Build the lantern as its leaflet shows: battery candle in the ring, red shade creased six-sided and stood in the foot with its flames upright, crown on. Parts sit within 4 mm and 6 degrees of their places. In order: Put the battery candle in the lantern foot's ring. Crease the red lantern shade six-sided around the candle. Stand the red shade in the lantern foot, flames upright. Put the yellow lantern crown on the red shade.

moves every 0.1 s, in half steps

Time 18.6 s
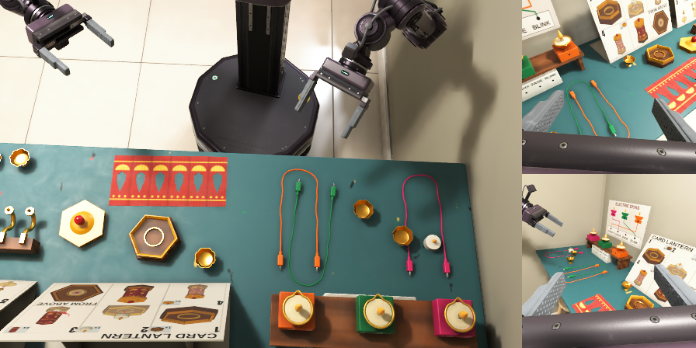C567 R413728408577507436439479424110e377752523 L535746380453550427422514560110e607764461

R501498502 L501498502500500500460
L511506496500498500460e503500510
L530516487503494501460e509500527
L552528474504488502500e516494546
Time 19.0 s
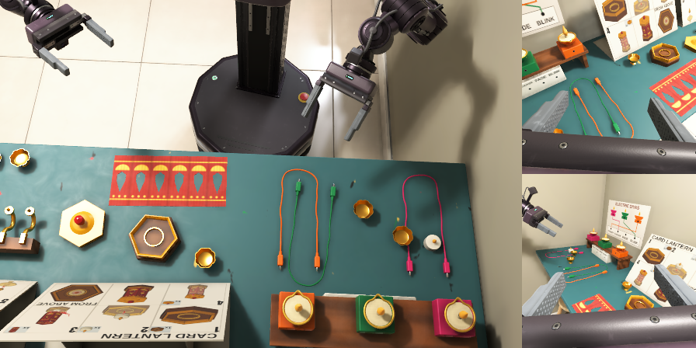C567 R413728408577507436439479424110e377752523 L538748378454550427420514559099e608764464

L572540460504482502463e523486559
L584548453505480501500e516490551
L587548451506480503500e500504535
R501500502 L587550451505478504500
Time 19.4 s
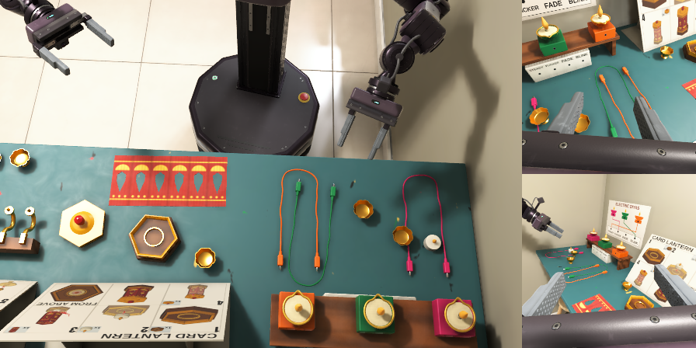C567 R413728408577507436439479424110e377752523 L558759367465553423412509546062e610762475

L586550452505478501500
L584550453505480501500
L586550452506480503500
L587550454506478503500
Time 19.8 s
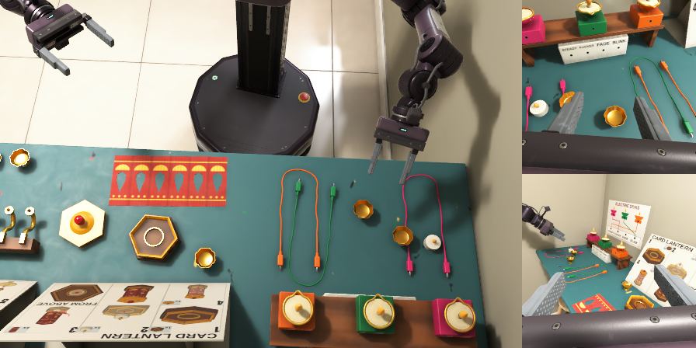C567 R413728408577507436439479424110e377752523 L577770356476556421405505532062e609764477

L587548454505478501500
L584548453505480501500
L584548453504480502500
L584548453504478502500e500498472
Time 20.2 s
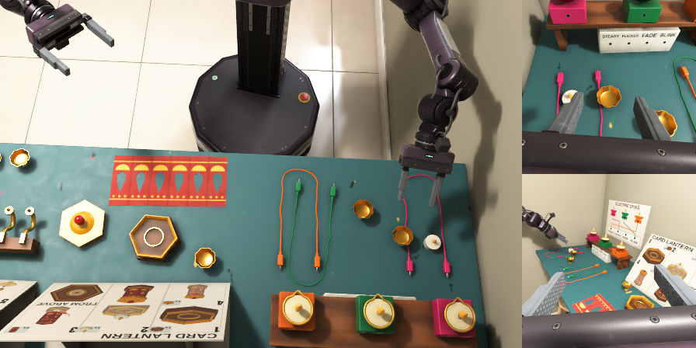C567 R413728408577507436439479424110e377752523 L596782346488559420401502517062e609763473

L583546456506478503500e499496466
L571538463505482501500
L549526473503488501500
L527514487
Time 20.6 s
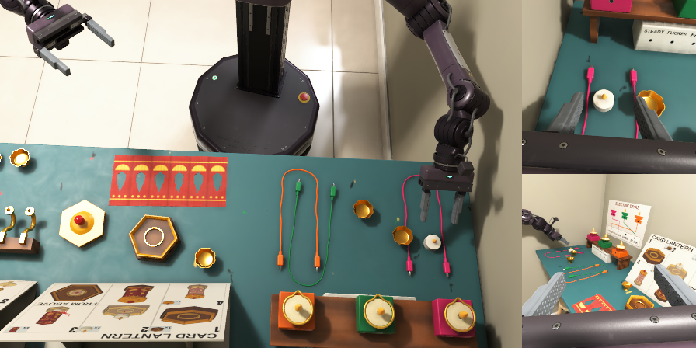C567 R413728408577507436439479424110e377752523 L610790338496562422400500505062e610762467

L509502495500498500500
L500496500500498500500
hold
hold
L499498503
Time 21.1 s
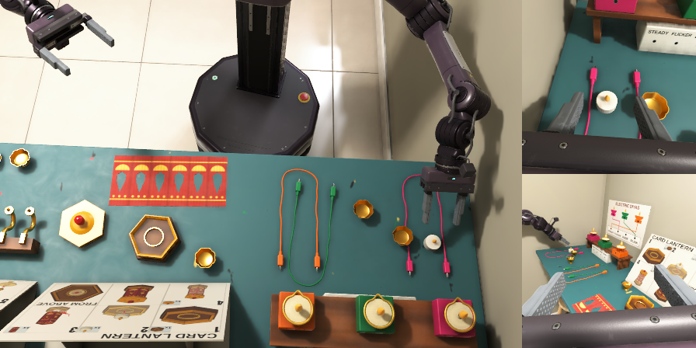C567 R413728408577507436439479424110e377752523 L610790338496562422400500505062e610762466

hold
L500496504
hold
L499498503
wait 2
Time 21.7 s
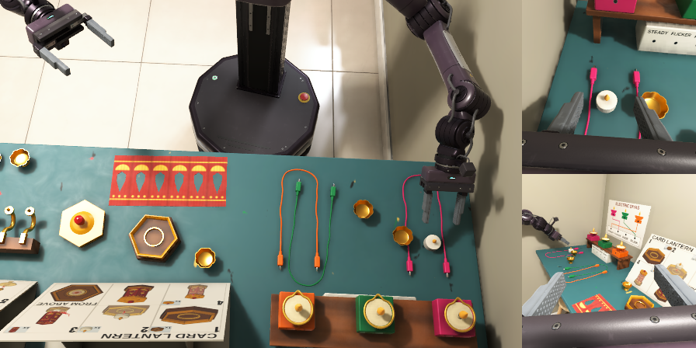C567 R413728408577507436439479424110e377752523 L610790338496562422400500505062e610762467

L499516491
L500536477
L500550468
L500556468e483514471
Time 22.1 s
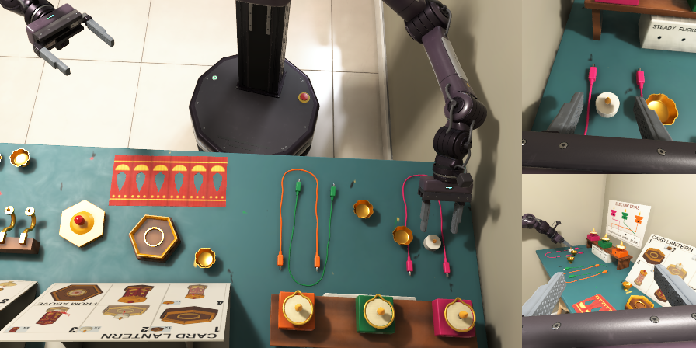C567 R413728408577507436439479424110e377752523 L611797333496562422400500505062e608762463

L499550475e481516476
L498536485
L500516496
hold
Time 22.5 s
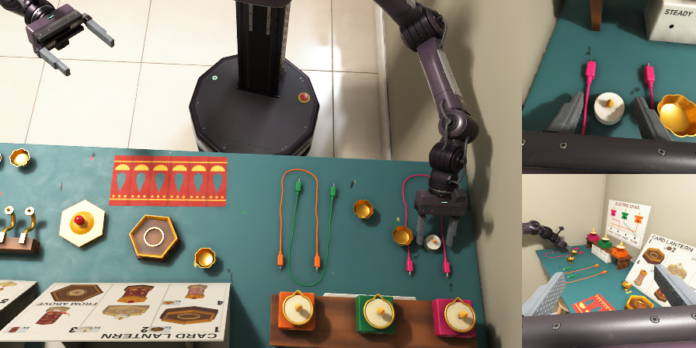C567 R413728408577507436439479424110e377752523 L611806329496562422400500505062e606764459

hold
L498500501500500500460
L498500501500500500460
L499498503500500500460
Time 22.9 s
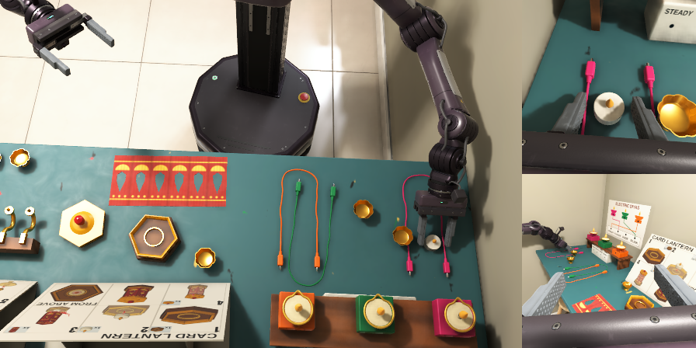C567 R413728408577507436439479424110e377752523 L610806329496562422400500505048e606764459

L499496503500500500460
L499498503500500500460
hold
hold
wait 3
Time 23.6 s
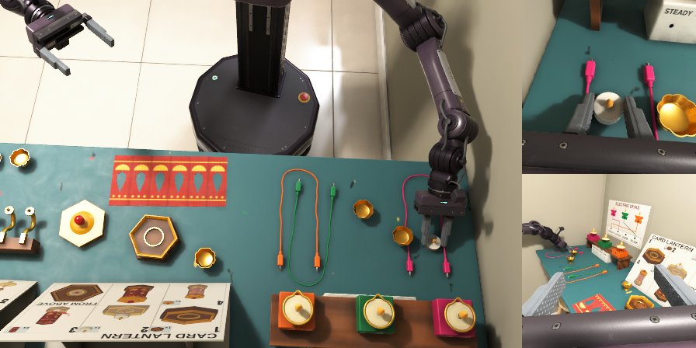C567 R413728408577507436439479424110e377752523 L610806329496562422400500505036e606764459

L501478502
L499454503
L488430503500502500500
L471418503500504500500e506486490
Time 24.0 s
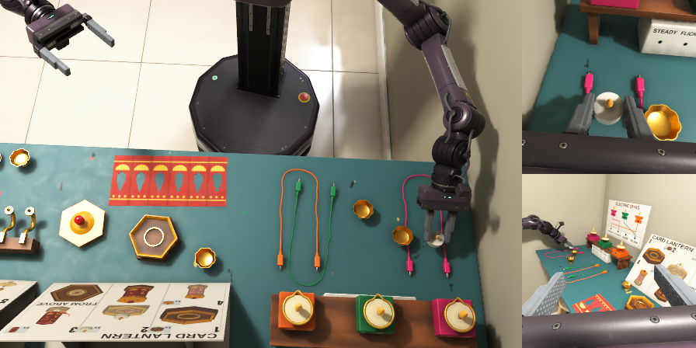C567 R413728408577507436439479424110e377752523 L609797329496562422400500505036e608762459

L439440503500508500500e496498489
L409474502500512500500e489510490
L395494503500514500500e484516488
L394498504500514500500e481516488
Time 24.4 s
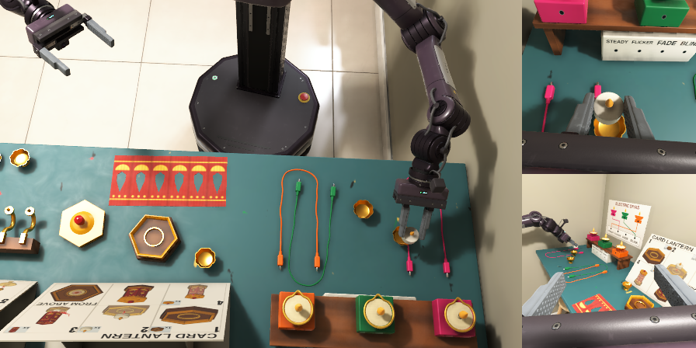C567 R413728408577507436439479424110e377752523 L589789329489562423401500514036e606763457

L394498504498514501500e478516485
L392500505498514501500e476518482
L395500506500514500500e473518478
L396502505500514500500e471516475
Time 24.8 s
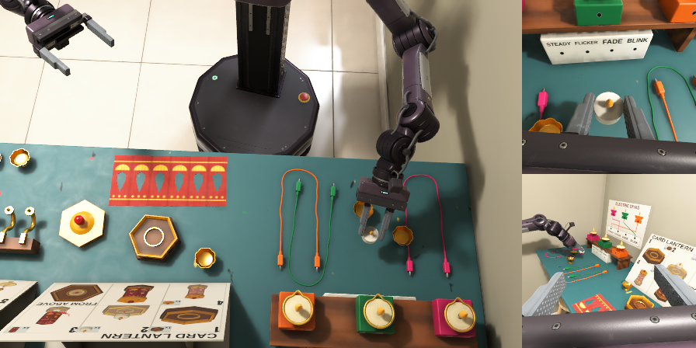C567 R413728408577507436439479424110e377752523 L568790329482562424403500523036e601767453

L395500506500514500500e469516474
L395500506500514500500e465516472
L395500506500514500500e462516471
L396502505499514503500e460514470
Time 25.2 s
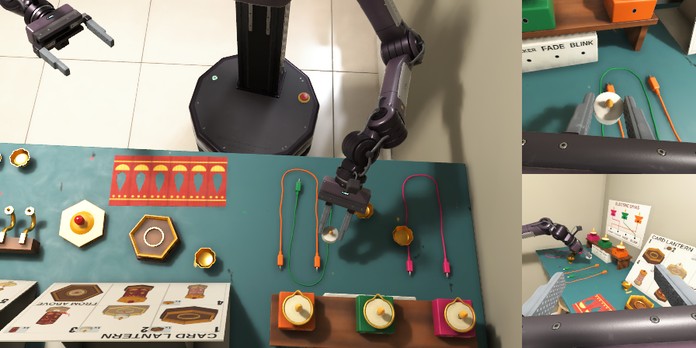C567 R413728408577507436439479424110e377752523 L541790330473562427406500535036e594770447

L396502505499514503500e455514471
L396500505500514500500e452512470
L396500505500514500500e451510468
L396500505500514500500e451508468
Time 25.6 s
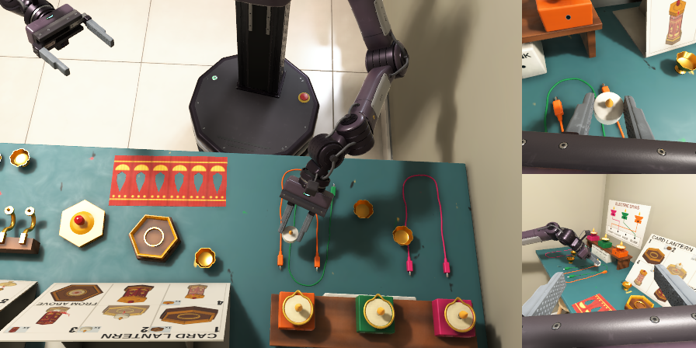C567 R413728408577507436439479424110e377752523 L518791330465562430411500545036e584773441

L395500506500514500500e447506469
L396500505500514500500e445504470
L397502507498514501500e446502471
L397500507498514501500e444498472
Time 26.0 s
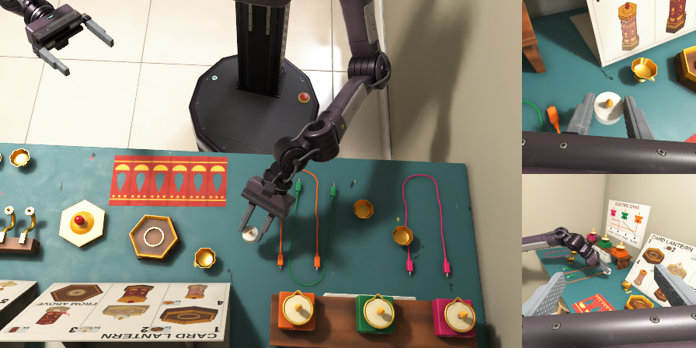C567 R413728408577507436439479424110e377752523 L494792330458562434416500554036e572774434

L397500507500514500500e441494470
L397500507500514500500e439490471
L397500507501514502500e437488472
L397500507501514502500e434484474
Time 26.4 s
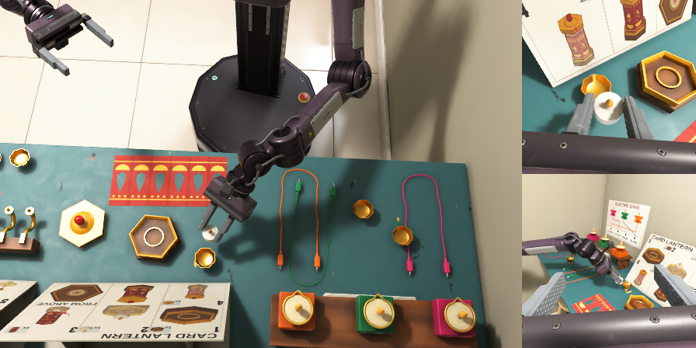C567 R413728408577507436439479424110e377752523 L470792330451563439422500563036e559772427

L397500507500514500500e432480475
L399500506498512501500e430476476
L402500506498514501500e430472479
L406498506500514500500
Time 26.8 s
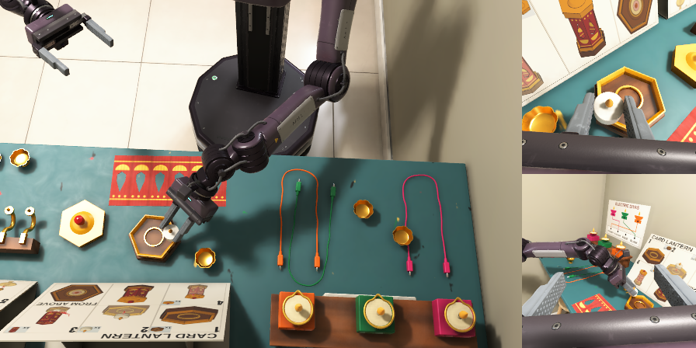C567 R413728408577507436439479424110e377752523 L447793331445563445429500571036e544767422

L427498506500510500500
L454498504
L480498502499502503500
hold
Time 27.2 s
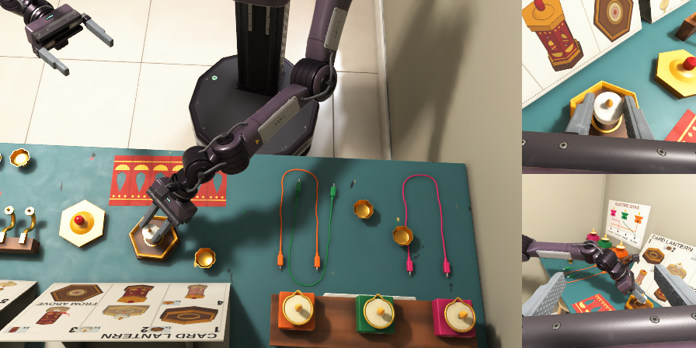C567 R412728408577507436439479424110e377752523 L438793331443562447432500573036e536763420

L504498502
hold
hold
hold
hold
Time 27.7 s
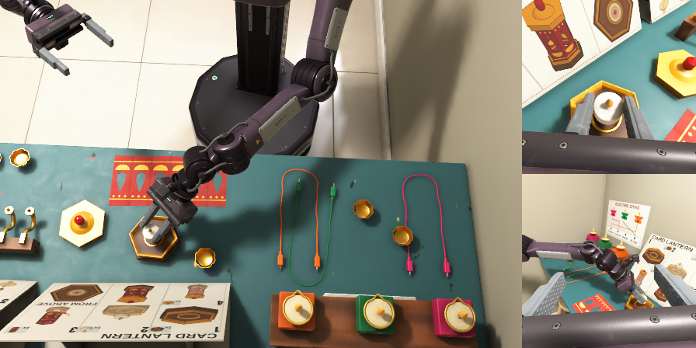C567 R413728408577507436439479424110e377752523 L438793331443562447432500573036e536763420

L505496501
hold
hold
hold
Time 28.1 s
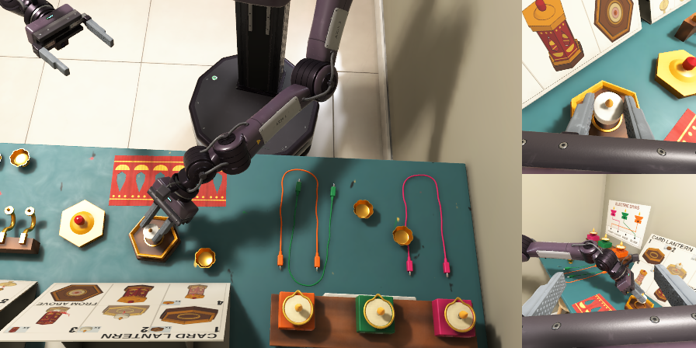C567 R413728408577507436439479424110e377752523 L438793331443562447432500573036e536763420

L503512501
L503524501
L503526501
L503526501
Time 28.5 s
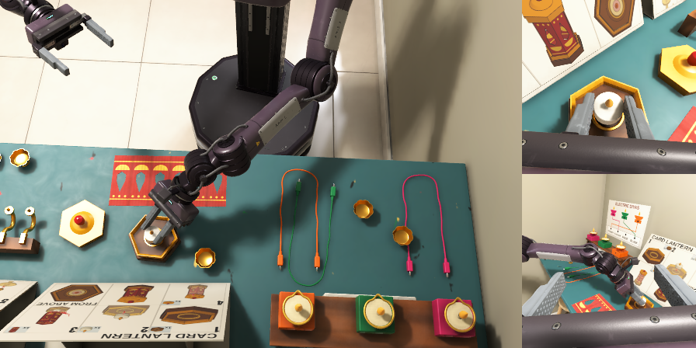C567 R413728408577507436439479424110e377752523 L438797331443562447432500573036e536763420

L502522503
L502516503500500500514
L504506502
hold
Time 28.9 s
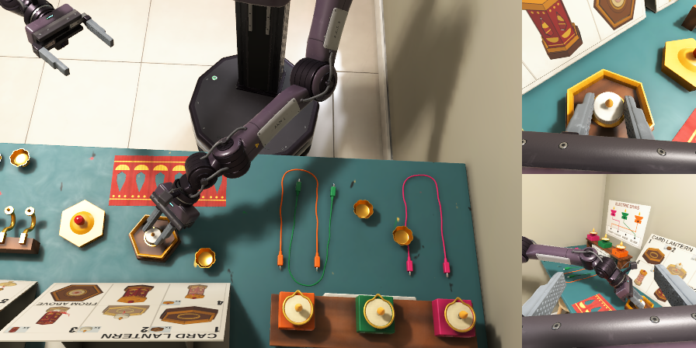C567 R413728408577507436439479424110e377752523 L438801331443562447432500573036e536764421

hold
hold
hold
hold
hold
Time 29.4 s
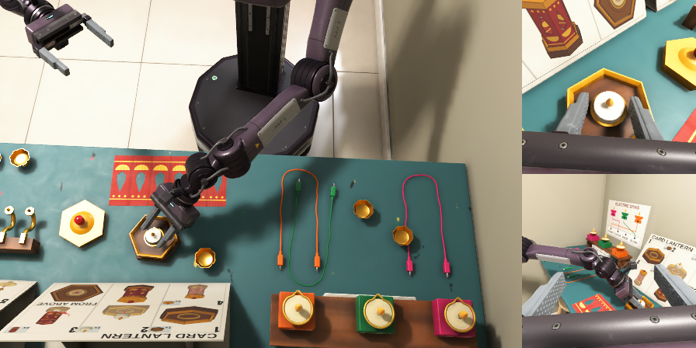C567 R413728408577507436439479424110e377752523 L438801331443562447432500573050e536764421

R509516492505506501480 L508478507
R517538478513516502500 L515454514e510506501
R528562465518524503500 L527432522504502502500e518508503
R534580455523532503500 L537418532508502507490e520508502
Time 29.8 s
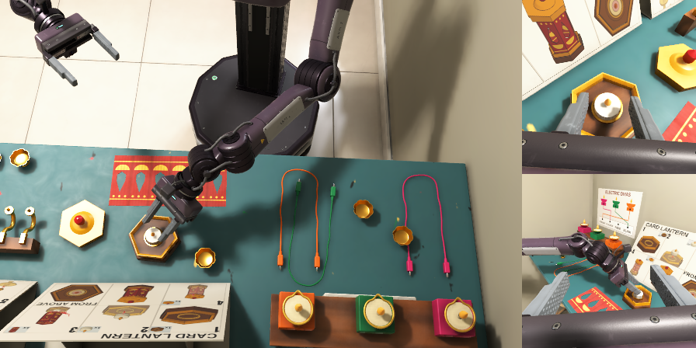C567 R416737403570514429431484429093e378754524 L441792334442562448432499574050e539766421

R536588451525536504500 L549418543520502514500e518514508
R536592451528536504500 L556426553532504523500
R534592450528536504500 L564436558540504530500
R532592451528536504500e498514453 L566442561542504533500
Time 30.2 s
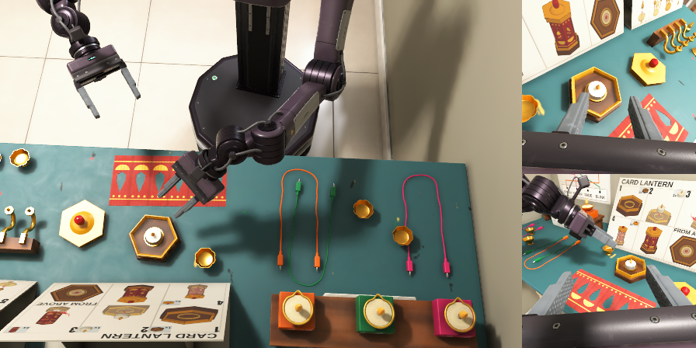C567 R424757392548531418415495448090e378756520 L453776345431561461436473572042e543770424

R533594453528536504500e509534437 L567442563545506534500e529498495
R533592453527536503500e522550427 L567442563545508534500e558488485
R533592453528536504500e537558421 L570438561545506534500e580486486
R534592455528536504500 L570436564548506535500e594486494
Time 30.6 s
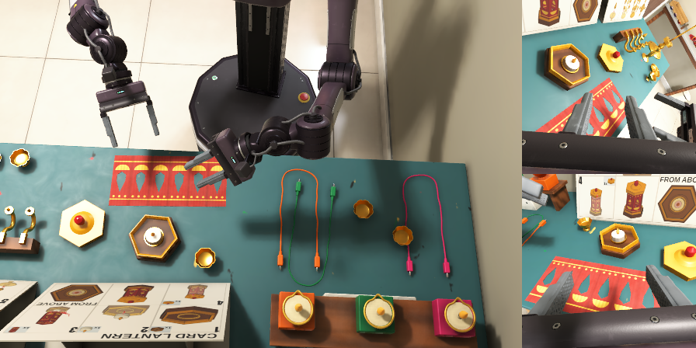C567 R430775383528548417405501469090e383766506 L465765356417551480448440561040e554770424

R536590458528536504500 L570436564548508535500e591490505
R535584461526534505500 L570436564546508536500e585496518
R528564469521526504500 L570436561545506537500e582500529
R519544482514518504500 L570436561545506534500e579500537
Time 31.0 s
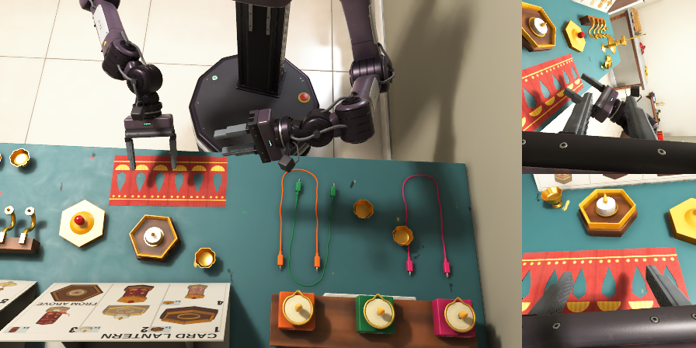C567 R438796372503566425400501496090e396776490 L482749371404528499473410534040e574769429

R509522492 L569434562545506534500e575500544
R502506499502502499500 L566436557541506534500e570500552
L551450544532506527500e554500545
R499498503500500500500 L534466531523504519500e534500531
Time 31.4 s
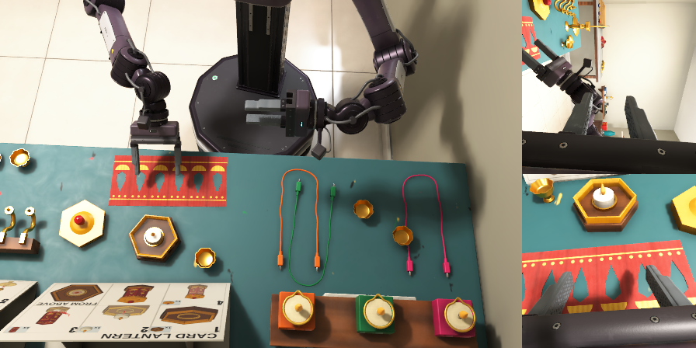C567 R439799371500568427400500500090e398776488 L496737383400504507496400506040e589769440

L516480516513502511500e515500514
hold
hold
hold
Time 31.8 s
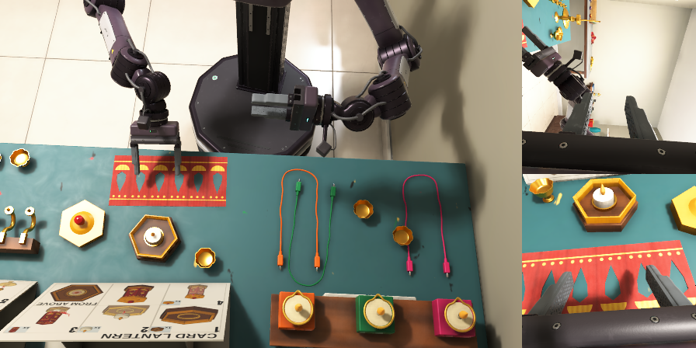C567 R439799371500568427400500500090e398777488 L498735385400499508501400501040e591770442

hold
hold
hold
R498498504 L498500504
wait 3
